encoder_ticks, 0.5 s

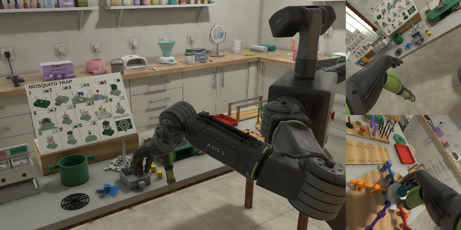R joints 74 128 -91 90 134 -57 -67, 172 -636 127, -1 0 -100, 97 24 -1, 44, tips 15 18 125, 22 76 126, 3 77 126, -13 77 122, -28 79 110. L joints 94 117 -77 122 107 -69 -15, 287 451 219, 0 0 -100, -94 35 0, 96, tips 15 12 123, 21 -106 124, 4 -106 125, -13 -107 122, -28 -104 102. Torso joints 350. Base. Camera -113 1055 646, 47 -82 -33, -87 -49 -2
2887,3503,1012,3077,3576,1396,1285,44,15,18,125,22,76,126,3,77,126,-13,77,122,-28,79,110,3117,3377,1172,3433,3264,1261,1878,96,15,12,123,21,-106,124,4,-106,125,-13,-107,122,-28,-104,102,350,0,0,2048

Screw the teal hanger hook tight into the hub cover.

2902,3275,1060,2789,3537,913,716,44,15,17,125,21,76,126,4,77,126,-13,76,122,-28,79,109,3117,3379,1170,3435,3263,1262,1877,96,15,12,123,21,-106,124,4,-106,125,-13,-107,122,-28,-104,102,351,0,0,2048
